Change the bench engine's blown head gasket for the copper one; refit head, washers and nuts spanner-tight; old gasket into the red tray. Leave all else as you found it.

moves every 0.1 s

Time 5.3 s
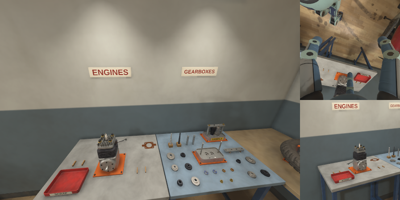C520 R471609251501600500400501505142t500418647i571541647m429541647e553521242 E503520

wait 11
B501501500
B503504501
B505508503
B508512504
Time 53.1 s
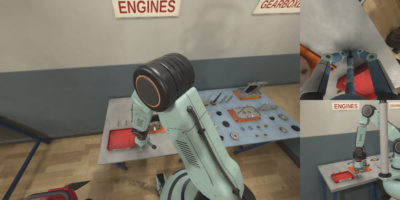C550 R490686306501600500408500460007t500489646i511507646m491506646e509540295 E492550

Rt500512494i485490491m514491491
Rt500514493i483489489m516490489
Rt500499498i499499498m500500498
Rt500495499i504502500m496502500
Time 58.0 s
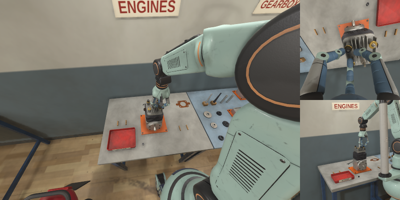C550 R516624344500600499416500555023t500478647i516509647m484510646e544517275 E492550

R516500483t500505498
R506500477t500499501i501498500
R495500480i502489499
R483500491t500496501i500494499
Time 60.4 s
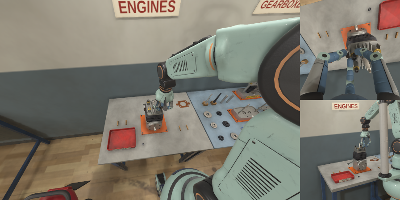C550 R519624337500600500417500555022t500483646i518510647m483509647e546514270 E492550

R475500502m502501500
R482501512m507505499
R496501518m507503499
R510500519
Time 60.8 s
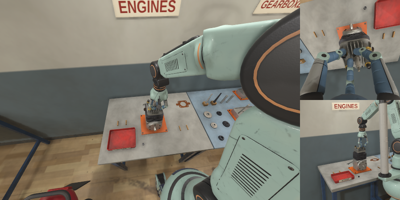C550 R513624341500600499417501555025t500478648i518508647m484510647e544516274 E492550

R518499516t500504498m500499500
R518500501t500510496
R515500484t500505498
R506499477t500500501i500496499
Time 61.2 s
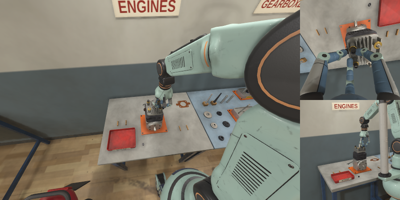C550 R520624341499600499417500555023t500484645i519516648m484509647e546515272 E492550

R496500480
R483500492t500497501i499495499
R475500503
R482501513m506505499
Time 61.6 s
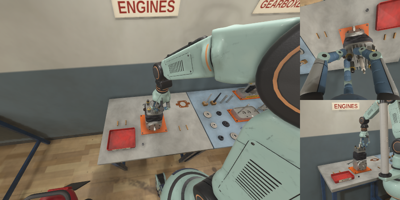C550 R516623337500600500417500555025t500482647i518507646m476503648e544515270 E492550

R495501518m508504499
R510500518
R518499516t500505499
R519500502t500511497
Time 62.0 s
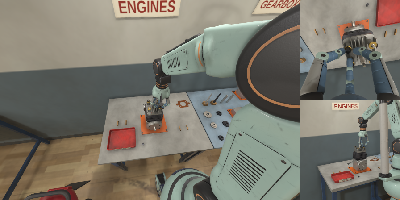C550 R517623344500600499417500555023t500479647i518507646m483509648e544517275 E492550

R514500484t500505498
R505500477t500499500i500495499
R496500480
R483499492t500497501
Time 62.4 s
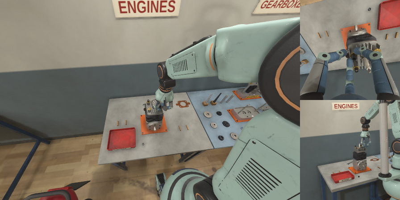C550 R519623337500600500417500555022t500482646i519506647m483509648e546514270 E492550

R476500502i500499500m501501500
R489501508m507505499
R506500509m509505498
R511500506
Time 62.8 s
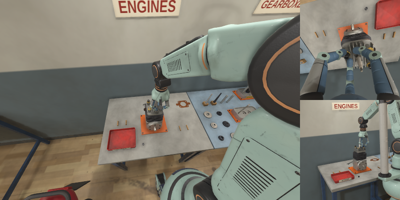C550 R516623339500600499416500555023t500481646i519505647m484510647e545515272 E492550

R505500503
hold
hold
hold
